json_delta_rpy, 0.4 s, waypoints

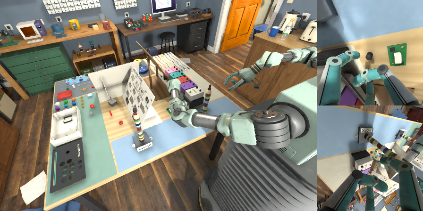R 433 -67 258, 27 60 -75, 31 68 66, 50, tips 0 28 102, 31 17 147, -31 17 147. L 623 183 42, 7 -25 -97, -26 93 -26, 51, tips 0 -28 103, 31 -18 147, -31 -18 146. Base. Camera -76 629 857, 67 -26 -70, -42 -91 -5

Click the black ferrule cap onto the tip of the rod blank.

{"right": {"position": {"x": 0.2, "y": 0.0, "z": 0.0}, "rotation": {"roll": -0.1, "pitch": 0.0, "yaw": 0.0}, "thumb": {"thumb_x": 0.0, "thumb_y": -0.1, "thumb_z": 0.1}, "index": {"index_x": 0.3, "index_y": -0.1, "index_z": 0.8}, "middle": {"middle_x": -0.1, "middle_y": 0.0, "middle_z": -0.1}}, "left": {"position": {"x": -0.3, "y": -0.8, "z": -24.4}, "rotation": {"roll": 0.0, "pitch": -0.2, "yaw": 0.1}, "thumb": {"thumb_x": 0.0, "thumb_y": 0.3, "thumb_z": -0.4}, "index": {"index_x": -0.7, "index_y": 0.2, "index_z": -0.3}, "middle": {"middle_x": 0.3, "middle_y": 0.4, "middle_z": -0.1}}, "base": {"forward": 0.1, "left": 0.0, "turn_left": 0.0}}
